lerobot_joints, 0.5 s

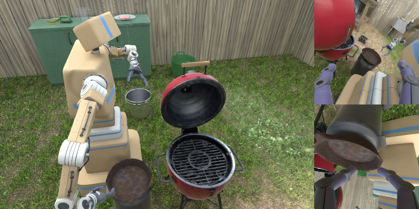R joints -41 75 -55 64 49 58 -54, 45 -489 498, 34 67 -65, -92 37 -10, 45, tips 0 -31 146, 0 30 146. L joints 34 54 -23 144 -56 7 -166, 275 81 778, 5 -92 -40, -84 -26 49, 126, tips 0 75 146, 0 -74 147. Torso joints 253. Camera 219 -1079 1478, 13 78 -61, 99 -16 -1
{"right_j1.pos": -41.1, "right_j2.pos": 74.8, "right_j3.pos": -55.0, "right_j4.pos": 64.2, "right_j5.pos": 48.5, "right_j6.pos": 57.6, "right_j7.pos": -54.4, "right_grip.pos": 36, "right_thumb_x.pos": 0.0, "right_thumb_y.pos": -31.1, "right_thumb_z.pos": 146.0, "right_index_x.pos": 0.0, "right_index_y.pos": 30.4, "right_index_z.pos": 146.2, "left_j1.pos": 33.6, "left_j2.pos": 53.9, "left_j3.pos": -23.4, "left_j4.pos": 144.2, "left_j5.pos": -56.2, "left_j6.pos": 6.8, "left_j7.pos": -166.0, "left_grip.pos": 100, "left_thumb_x.pos": 0.0, "left_thumb_y.pos": 74.6, "left_thumb_z.pos": 146.0, "left_index_x.pos": 0.0, "left_index_y.pos": -74.1, "left_index_z.pos": 146.5, "t1.pos": 252.6}

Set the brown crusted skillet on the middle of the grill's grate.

{"right_j1.pos": -48.1, "right_j2.pos": 55.4, "right_j3.pos": -51.2, "right_j4.pos": 57.0, "right_j5.pos": 66.6, "right_j6.pos": 47.0, "right_j7.pos": -87.8, "right_grip.pos": 36, "right_thumb_x.pos": 0.0, "right_thumb_y.pos": -30.4, "right_thumb_z.pos": 145.5, "right_index_x.pos": 0.0, "right_index_y.pos": 30.7, "right_index_z.pos": 146.3, "left_j1.pos": 33.6, "left_j2.pos": 53.8, "left_j3.pos": -23.5, "left_j4.pos": 144.1, "left_j5.pos": -56.3, "left_j6.pos": 6.8, "left_j7.pos": -166.0, "left_grip.pos": 100, "left_thumb_x.pos": 0.0, "left_thumb_y.pos": 74.6, "left_thumb_z.pos": 146.0, "left_index_x.pos": 0.0, "left_index_y.pos": -74.1, "left_index_z.pos": 146.5, "t1.pos": 252.6}
